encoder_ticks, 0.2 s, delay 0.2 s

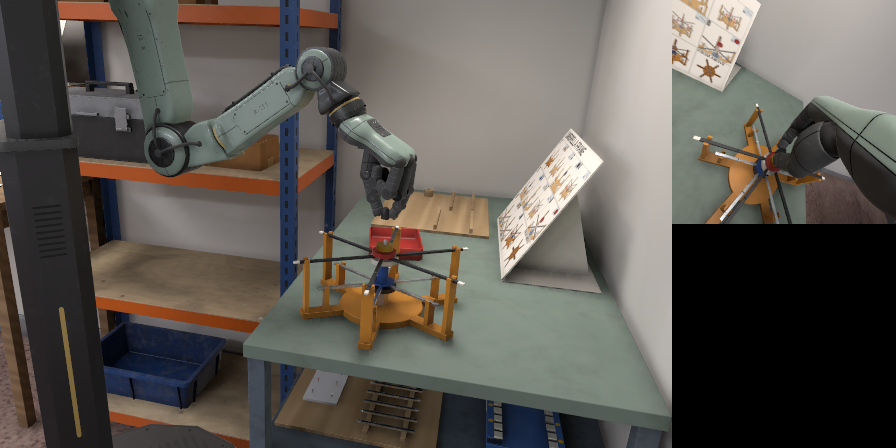R joints 49 3 122 -4 -88 6, 402 -365 186, 1 1 -100, 56 -83 0, 0, tips 20 43 148, 22 70 150, 8 54 75, -14 51 67. Torso joints 781. Base. Camera -128 -1138 470, 46 83 -32, 88 -48 3
2609,2085,3434,2006,1043,2115,0,20,43,148,22,70,150,8,54,75,-14,51,67,781,0,0,2048

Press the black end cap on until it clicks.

2638,2079,3389,2007,1096,2110,0,22,59,143,24,54,145,8,53,76,-14,51,67,781,0,0,2048
